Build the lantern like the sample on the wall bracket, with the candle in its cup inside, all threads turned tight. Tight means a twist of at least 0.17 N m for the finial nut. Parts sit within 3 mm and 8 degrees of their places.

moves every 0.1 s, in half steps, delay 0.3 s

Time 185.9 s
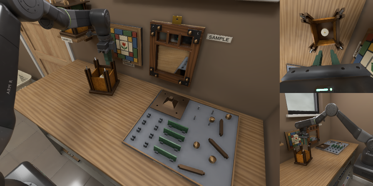C541 R455603433500600500523500597027e424512350

R575522390
R575524390500502498500
R575522390500504498500
R575522390
R575522390
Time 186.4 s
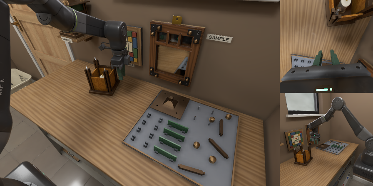C541 R478609401499600500524500597027e435501337

R575524390500502500500
R574522393
R574522393500502498500
R576522392498502498500
R575522390
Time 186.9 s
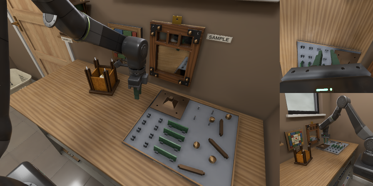C541 R498616372499600501527500596027e446496325

R573524391500504500500
R573524391
R576522392500502498500
R576522392
R574522393
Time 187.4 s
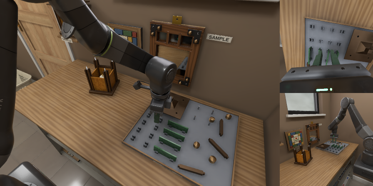C541 R517622346499600500529500596027e460496314

R572524395500502498500
R567528400
R556536415
R542542436
R523538465498502500500
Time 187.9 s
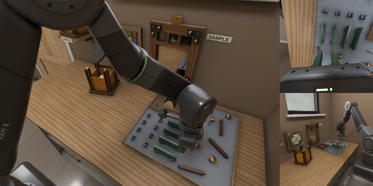C541 R539629314500600501530499595027e476502302

R509528486
R499514496
hold
hold
hold
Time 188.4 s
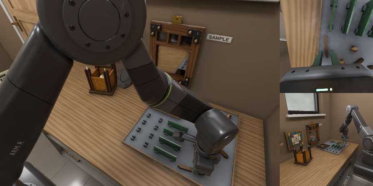C541 R547639303499600500531500595027e487510297

hold
hold
R496498501
R495498503
hold
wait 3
